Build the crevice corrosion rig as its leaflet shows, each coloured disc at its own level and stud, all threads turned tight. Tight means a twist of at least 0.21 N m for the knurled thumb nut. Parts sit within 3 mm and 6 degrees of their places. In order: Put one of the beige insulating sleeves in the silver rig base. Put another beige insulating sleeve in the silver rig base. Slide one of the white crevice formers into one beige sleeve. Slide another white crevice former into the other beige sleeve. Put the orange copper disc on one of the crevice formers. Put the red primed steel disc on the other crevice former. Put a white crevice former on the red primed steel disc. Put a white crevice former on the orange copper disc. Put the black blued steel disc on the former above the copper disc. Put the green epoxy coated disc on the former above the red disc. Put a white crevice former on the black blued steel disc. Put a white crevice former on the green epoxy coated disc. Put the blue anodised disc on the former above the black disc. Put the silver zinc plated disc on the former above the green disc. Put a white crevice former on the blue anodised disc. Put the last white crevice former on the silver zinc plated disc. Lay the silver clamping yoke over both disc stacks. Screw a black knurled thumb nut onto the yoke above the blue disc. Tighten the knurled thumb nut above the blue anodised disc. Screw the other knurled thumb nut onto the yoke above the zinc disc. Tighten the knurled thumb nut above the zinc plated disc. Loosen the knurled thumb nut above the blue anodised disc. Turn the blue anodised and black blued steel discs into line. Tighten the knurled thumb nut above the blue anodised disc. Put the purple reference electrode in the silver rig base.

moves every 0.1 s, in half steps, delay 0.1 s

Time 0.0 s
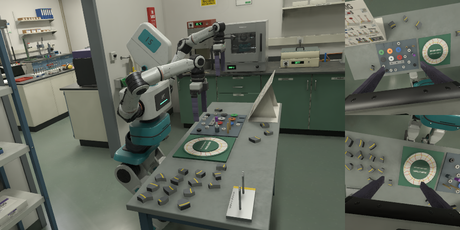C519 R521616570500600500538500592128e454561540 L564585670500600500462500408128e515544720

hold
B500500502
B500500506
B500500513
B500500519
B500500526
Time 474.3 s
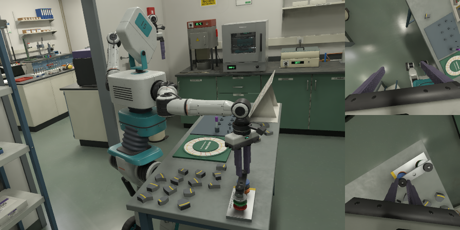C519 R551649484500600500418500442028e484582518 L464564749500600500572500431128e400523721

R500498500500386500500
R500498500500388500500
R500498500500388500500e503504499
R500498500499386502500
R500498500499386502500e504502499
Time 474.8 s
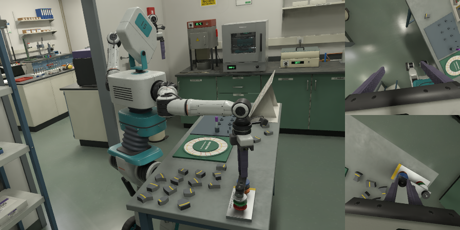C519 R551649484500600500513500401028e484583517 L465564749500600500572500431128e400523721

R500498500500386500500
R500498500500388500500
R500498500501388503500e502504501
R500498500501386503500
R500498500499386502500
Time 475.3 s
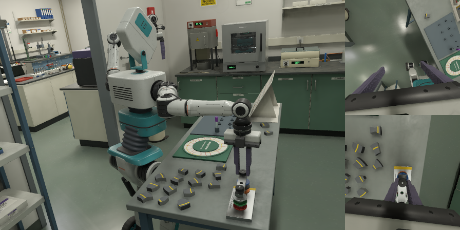C519 R551649484500600500594500465028e484584517 L465564749500600500572500431128e400523721

R500498500499386502500e504502499
R500498500501386503500
R500496500499394502500
R500498500499424502500
R500500500500456500500e503504499
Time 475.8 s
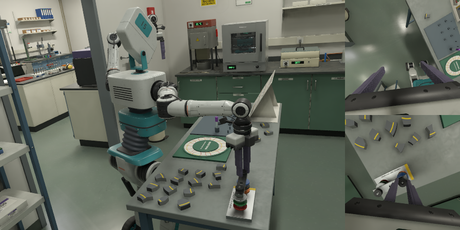C519 R551648484500600499576501565028e484583517 L465564749500600500572500431128e400523721

R500500500500480500500
hold
hold
hold
R500498500
R500496500
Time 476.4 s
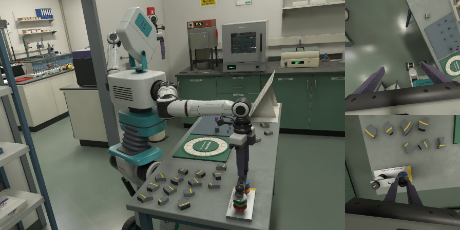C519 R551648484500600499561501579028e484584517 L465564749500600500572500431128e400523721

R500494500503500499500
R500494500
R500492500
R500492500
hold
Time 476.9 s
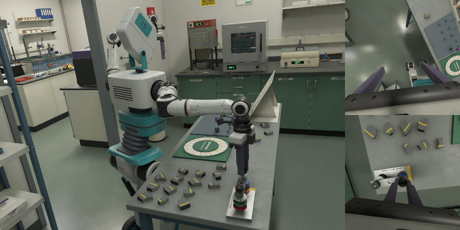C519 R551646484500600500561500579028e484583517 L465564749500600500572500431128e400523721

hold
R500500500
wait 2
R500504500
R500508500
R500510500
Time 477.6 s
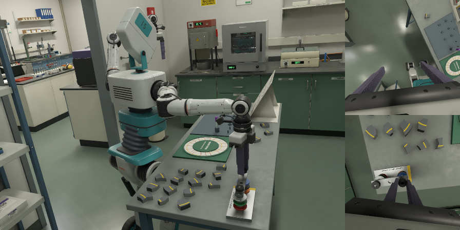C519 R551647484500600500561500579028e484583517 L465564749500600500572500431128e400523721

R500510500
R500508500
R500506500
hold
hold
hold
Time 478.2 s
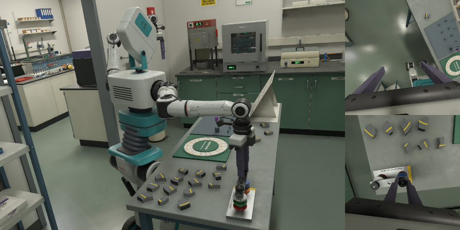C519 R551649484500600500561500579028e484584517 L464564749500600500572500431128e400523721

R500502500500548500500e503504499
R500502500500598500500
R500502500500614500500
R500502500500612500500e500500500
R500502500500612500500
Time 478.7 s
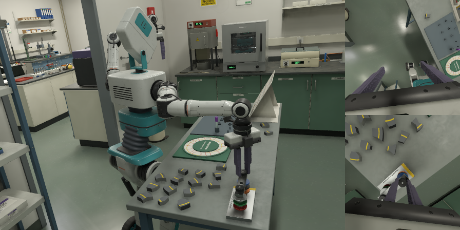C519 R551649484500600500598500522028e484584517 L464564749500600500572500431128e400523721

R500502500500614500500e503502499
R500502500500614500500
R500502500500608500500
R500502500500582500500e500502500
R500502500500552500500
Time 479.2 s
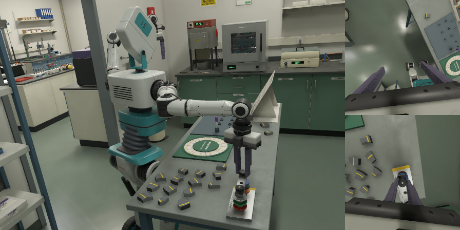C519 R551649484500600500565500424028e484583517 L464564749500600500572500431128e400523721

R500502500500540500500
R500502500500538500500
R500502500500538500500
R502502501500542500500
R502502501500568500500e500504500
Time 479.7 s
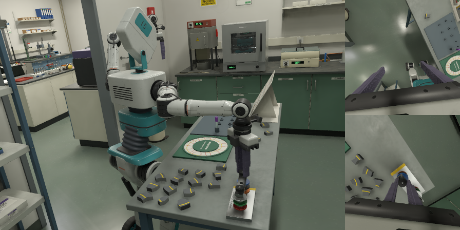C519 R551649484500600500535500406028e484583517 L464564749500600500572500431128e400523721

R502502501500598500500
R500502500500610500500
R500502500500612500500e500498500
R500502500500614500500
R502502501500614500500e500498500
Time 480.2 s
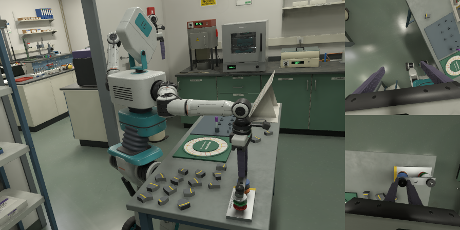C519 R551649484500600500435500424028e484582517 L464564749500600500572500431128e400523721

R502502501500614500500
R500502500500614500500e500498500
R500502500500612500500
R500502500500612500500e500496500
R500502500500614500500
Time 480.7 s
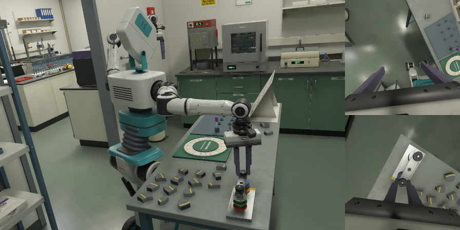C519 R551649484500600500402500521028e484581518 L464564749500600500572500431128e400523721

R500502500500614500500e500496500
R500502500500614500500
R500502500500614500500e500498500
R500502500500614500500
R500504500500608500511
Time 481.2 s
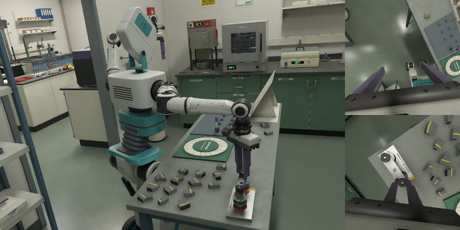C519 R551649484500600500463500593028e484580518 L464564749500600500572500431128e400523721

R500504500500576500500e500498500
R500502500500542500500
R500502500500518500500
R500502500
hold
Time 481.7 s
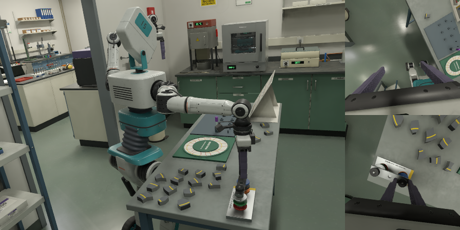C519 R551649484500600500513500599039e484579518 L464564749500600500572500431128e400523721

R500500500500500500500
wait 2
R500500500500452500500
R500500500500404500500e498508499
R500500500500388500500
R500500500500386500500
